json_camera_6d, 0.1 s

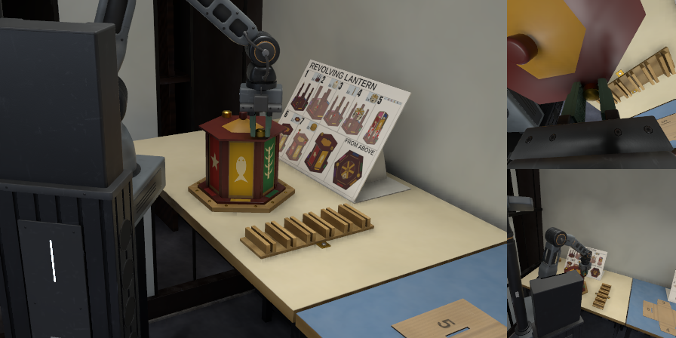R 16 -91 1456, -2 93 37, 100 2 -2, 22. Base. Camera 1449, 2 -93 -37
{"arm": {"position": [0.016, -0.091, 1.456], "rotation": [0.024, -0.375, 0.927, 1.000, 0.024, -0.016], "gripper": 0.022}, "base": [0.000, 0.000, 0.000]}

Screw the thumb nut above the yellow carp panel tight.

{"arm": {"position": [0.016, -0.091, 1.455], "rotation": [0.506, -0.312, 0.804, 0.862, 0.205, -0.463], "gripper": 0.017}, "base": [0.000, 0.000, 0.000]}
